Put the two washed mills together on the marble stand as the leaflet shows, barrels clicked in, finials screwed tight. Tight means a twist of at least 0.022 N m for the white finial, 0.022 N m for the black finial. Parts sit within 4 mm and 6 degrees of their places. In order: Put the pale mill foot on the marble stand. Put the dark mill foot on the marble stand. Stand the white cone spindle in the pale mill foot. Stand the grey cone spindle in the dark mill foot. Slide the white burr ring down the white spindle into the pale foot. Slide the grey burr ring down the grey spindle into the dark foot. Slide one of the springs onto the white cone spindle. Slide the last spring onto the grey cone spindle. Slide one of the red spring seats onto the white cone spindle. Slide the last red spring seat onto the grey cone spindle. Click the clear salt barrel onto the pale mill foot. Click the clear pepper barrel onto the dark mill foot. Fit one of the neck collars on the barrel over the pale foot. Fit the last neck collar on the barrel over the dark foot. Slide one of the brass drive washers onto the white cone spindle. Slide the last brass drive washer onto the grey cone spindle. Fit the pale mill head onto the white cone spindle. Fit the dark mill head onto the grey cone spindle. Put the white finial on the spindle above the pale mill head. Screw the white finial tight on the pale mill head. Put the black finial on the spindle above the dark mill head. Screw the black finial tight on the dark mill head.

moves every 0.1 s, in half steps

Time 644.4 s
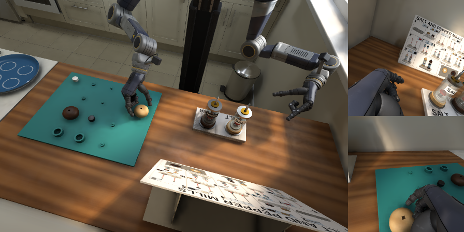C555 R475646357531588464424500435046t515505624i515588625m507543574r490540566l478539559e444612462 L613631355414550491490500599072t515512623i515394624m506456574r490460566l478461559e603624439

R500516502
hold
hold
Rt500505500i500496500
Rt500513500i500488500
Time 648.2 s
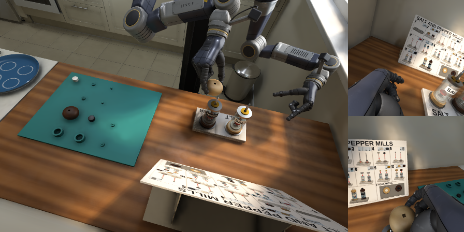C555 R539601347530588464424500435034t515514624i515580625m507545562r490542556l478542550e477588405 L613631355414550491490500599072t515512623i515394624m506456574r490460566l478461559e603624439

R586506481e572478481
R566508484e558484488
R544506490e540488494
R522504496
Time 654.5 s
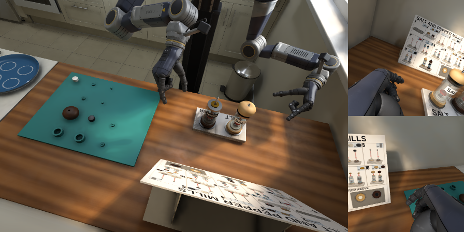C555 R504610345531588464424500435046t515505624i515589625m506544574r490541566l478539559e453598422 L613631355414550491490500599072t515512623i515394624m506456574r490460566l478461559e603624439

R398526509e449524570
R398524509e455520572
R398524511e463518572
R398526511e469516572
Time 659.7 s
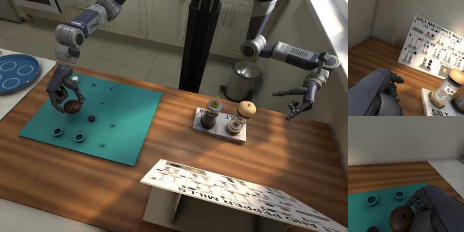C555 R415637352531588464424500435033t515513624i515580626m506544564r490541557l479541551e433603465 L612631355414550491490500599072t515512623i515394624m506456574r490460566l478461559e603624439

R594454503e506508498
R600462503m500501499r500501499l500501499e512512492
R602466501e514512484
R602468501e514510478
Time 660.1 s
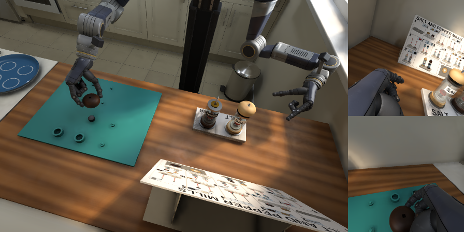C555 R436628352530588464424500436034t515513624i515580626m506545563r490542556l478542551e435605464 L613631355414550491490500599072t515512623i515394624m506456574r490460566l478461559e603624439

R602466503e514508472
R600466503e512506466
R602468503e510502458
R602466503e510498450
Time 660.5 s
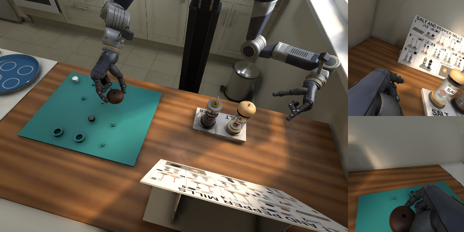C555 R458621352531588464424500436034t515513624i515580626m506545562r490543556l478542550e438607457 L613631355414550491490500599072t515512623i515394624m506456574r490460566l478461559e603624439

R600466503e512494442
R600466503e516490436
R600466503e521486430
R600466503e525482424
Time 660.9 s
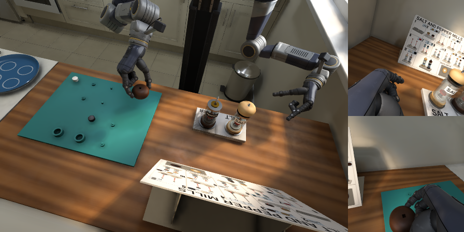C555 R480614352531588464424500436034t515513624i515580626m506545562r490543556l478542550e442605444 L613631355414550491490500599072t515512623i515394624m506456574r490460566l478461559e603624439

R600468503e531480422
R600468503e541478420
R600468503e549474420
R602470501e557472422
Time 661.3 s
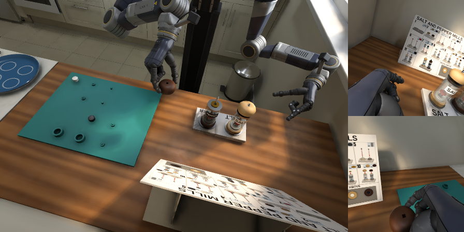C555 R503607353531588464424500435034t515513624i515580626m506545562r490543556l478542550e450600426 L613631355414550491490500599072t515512623i515394624m506456574r490460566l478461559e603624439

R600474497e565470426
R596482495e566472436
R588488493
R568494491
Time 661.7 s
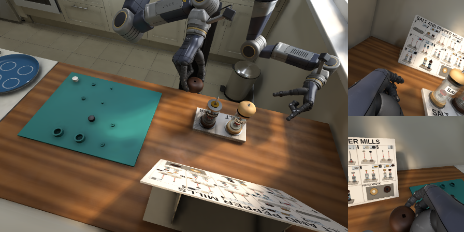C555 R524603351530588464424500435034t515513624i515580626m506545562r490543556l478542550e465594412 L613631355414550491490500599072t515512623i515394624m506456574r490460566l478461559e603624439

R548498492
R524500496
hold
hold
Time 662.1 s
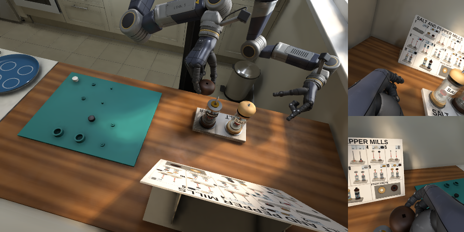C555 R531603350531588464424500435034t515513624i515580626m506545562r490543556l478542550e470593410 L613631355414550491490500599072t515512623i515394624m506456574r490460566l478461559e603624439

R498498504
hold
hold
hold
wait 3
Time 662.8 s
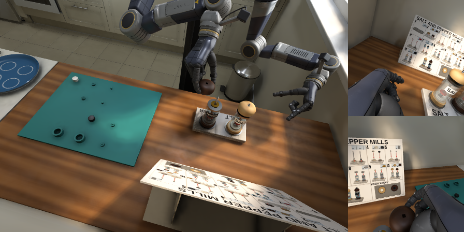C555 R531603350531588464424500435034t515513624i515580626m506545562r490543556l478542550e470593410 L613631355414550491490500599072t515512623i515394624m506456574r490460566l478461559e603624439

R496498504
R494498504
hold
hold
hold
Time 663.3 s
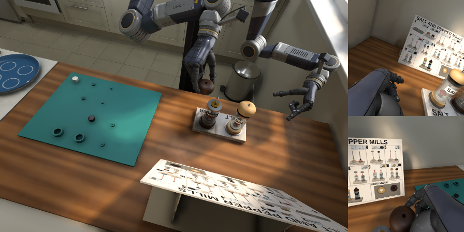C555 R530603350531588464424500435034t515513624i515580626m506545562r490543556l478542550e470593410 L613631355414550491490500599072t515512623i515394624m506456574r490460566l478461559e603624439

R514502498
R530504494
R542506490e530486484
R544506490
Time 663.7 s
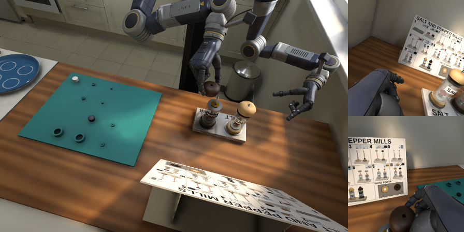C555 R536604348531588464424500435034t515513624i515580626m506545562r490543556l478542550e474592408 L613631355414550491490500599072t515512623i515394624m506456574r490460566l478461559e603624439

R536504492
R526504494
R514508498
R504514502
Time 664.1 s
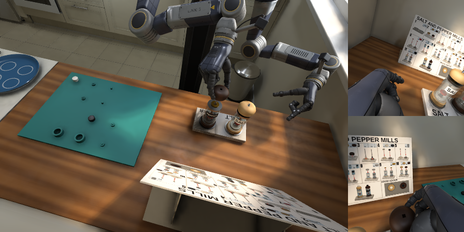C555 R542606346531588464424500435034t515513624i515580626m506545562r490543556l478542550e479590406 L613631355414550491490500599072t515512623i515394624m506456574r490460566l478461559e603624439

R498518502
R496518502
R498518502
R498518502
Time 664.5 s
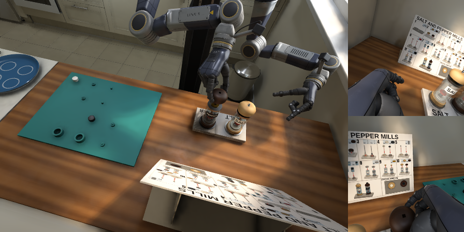C555 R542610346531588464424500435034t515513624i515580626m506545562r490543556l478542550e479593408 L613631355414550491490500599072t515512623i515394624m506456574r490460566l478461559e603624439

R498512504
hold
hold
hold
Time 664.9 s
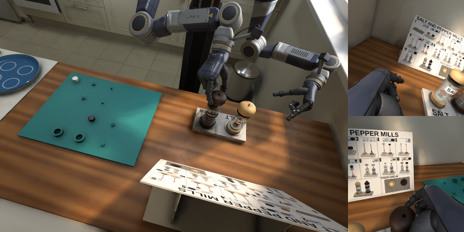C555 R542612346531588464424500435034t515513624i515580626m506545562r490543556l478542550e479594409 L613631355414550491490500599072t515512623i515394624m506456574r490460566l478461559e603624439

R500508502
R500518502
R498522502e496504504
R498518504
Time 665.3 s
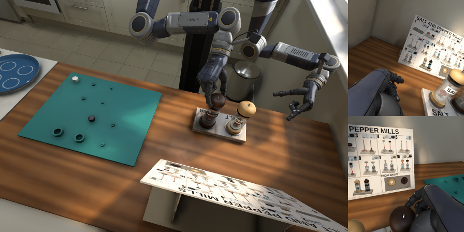C555 R542616346531588464424500435034t515513624i515580626m506545562r490543556l478542550e478595409 L613631355414550491490500599072t515512623i515394624m506456574r490460566l478461559e603624439

R498508504
R498502502t500511499i501488499
Rt500504500i500496500
Rt500499500i500501500
Rt500498500i500502500
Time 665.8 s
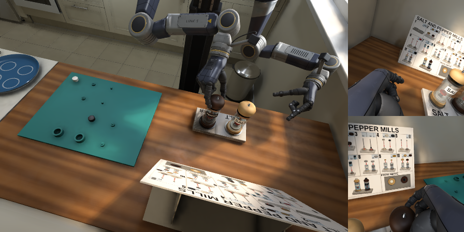C555 R542616346531588464424500435037t515512625i515581626m506545562r490543556l478542550e478595410 L613631355414550491490500599072t515512623i515394624m506456574r490460566l478461559e603624439

Rt500497500i500503500
Rt500496500i500504500
Rt500494500i500507500m500499505r500500503l500498504
Ri500505500m500499506r500499504l500499503
Rm500500506r500498507l501498505
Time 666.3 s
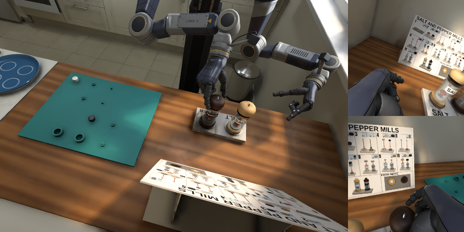C555 R542616346531588464424500435046t515506625i515588626m506544567r490542559l478540553e478595410 L613631355414550491490500599072t515512623i515394624m506456574r490460566l478461559e603624439

Rm500500506r500499504
Rm500499505r500500503l500500502
Rm500499504r500500502l500500502
Rr500499503
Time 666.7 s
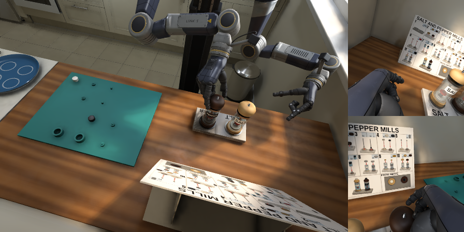C555 R542616346531588464424500435047t515504625i515589626m506544574r490540564l478539558e478595410 L613631355414550491490500599072t515512623i515394624m506456574r490460566l478461559e603624439

Rr500500502l500500502
Rr500500502l500500502
R498496504r500500501
R488482508
R474468512
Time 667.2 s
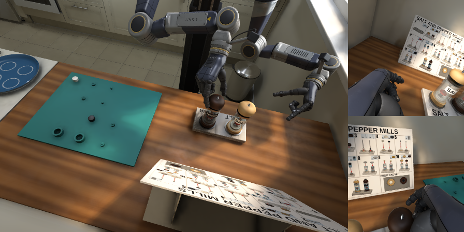C555 R541614347531588464424500435047t515504625i515589626m506544574r490540566l478539559e477595410 L613631355414550491490500599072t515512623i515394624m506456574r490460566l478461559e603624439

R446474522l501500500
R422488529t500503500i500498500e438518528
R406502535t500511500i500490500e424526545
R402512539t500511500e424532561
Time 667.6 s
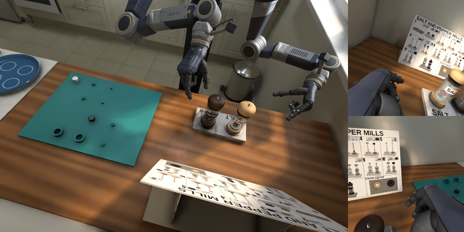C555 R524612353531588464424500435037t515511625i515582626m506544574r490540566l479539559e465598416 L613631355414550491490500599072t515512623i515394624m506456574r490460566l478461559e603624439

R400518539500494500500t500510500i500490500e421534579
R400518537500486500500t500508500e419532595
R400518537500480500500t500502500i500494500e423526609
R398518537502476502500t500502500e431520619
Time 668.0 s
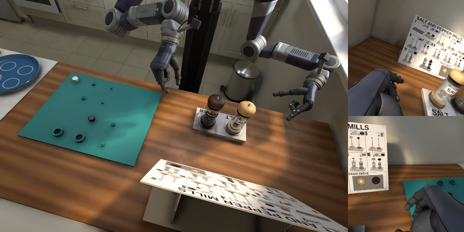C555 R502616361535588468432500427025t515519625i515574626m506544574r490540566l479539559e448605436 L613631355414550491490500599072t515512623i515394624m506456574r490460566l478461559e603624439

R398516537500476502500i500495499e441512628
R398516537500476500500t500507499i501492499m500500499r500500498l500500499e449500628
R398518537500476500500t500502500i501500500m500500501r500500499l500499500e455486624
R396518537500474500500i500503500m500500501r500500501e457472614
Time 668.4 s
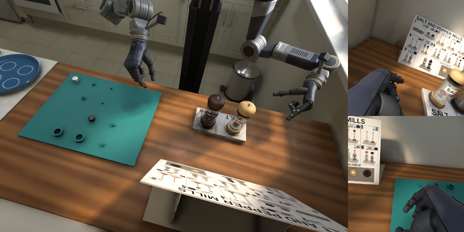C555 R481620369540588475447500415019t515522624i516570625m507543574r490540565l479539559e436606464 L613631355414550491490500599072t515512623i515394624m506456574r490460566l478461559e603624439

R396518537502474500500r500500501l500500501e461460602
R396518537502474500500e465450588
R398518537500474500500e469446576
R400518537500476500500e476450562
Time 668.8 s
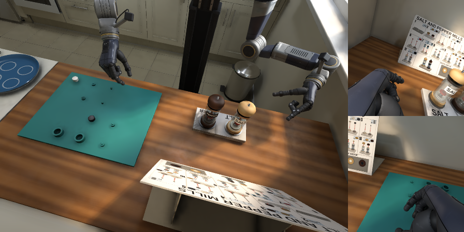C555 R458625377544588484465500406021t515521625i515573625m507543575r490540566l479539560e428596484 L613631355414550491490500599072t515512623i515394624m506456574r490460566l478461559e603624439

R402518535500476500500
R402516535500474500500
R402516537500474500500
R404516537500474500500
